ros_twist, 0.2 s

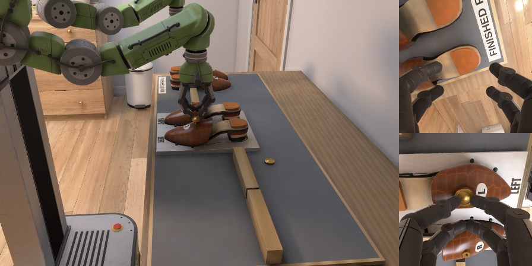R 459 -118 109, 0 0 -100, -100 -1 0, 11, tips 18 -13 146, 18 14 146, -18 7 143, -18 -5 144. L 422 412 128, 0 0 -100, -93 38 0, 61, tips 19 38 146, 18 -38 146, -18 -39 147, -18 38 147. Base. Camera 384 -1086 565, 8 87 -48, 100 -8 1

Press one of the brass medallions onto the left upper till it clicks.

right_twist: {linear: {x: 0.000, y: 0.000, z: -0.006}, angular: {x: 0.00, y: 0.00, z: 0.00}}
right_gripper: {position: 0.000}
right_thumb: {thumb_x: 0.000, thumb_y: 0.000, thumb_z: 0.000}
right_index: {index_x: 0.000, index_y: 0.000, index_z: 0.000}
right_middle: {middle_x: 0.000, middle_y: 0.000, middle_z: 0.000}
right_ring: {ring_x: 0.000, ring_y: 0.000, ring_z: 0.000}
left_twist: {linear: {x: 0.000, y: 0.000, z: 0.000}, angular: {x: 0.00, y: 0.00, z: 0.00}}
left_gripper: {position: 0.061}
left_thumb: {thumb_x: 0.000, thumb_y: 0.000, thumb_z: 0.000}
left_index: {index_x: 0.000, index_y: 0.000, index_z: 0.000}
left_middle: {middle_x: 0.000, middle_y: 0.000, middle_z: 0.000}
left_ring: {ring_x: 0.000, ring_y: 0.000, ring_z: 0.000}
cmd_vel: {linear: {x: 0.000, y: 0.000}, angular: {z: 0.00}}
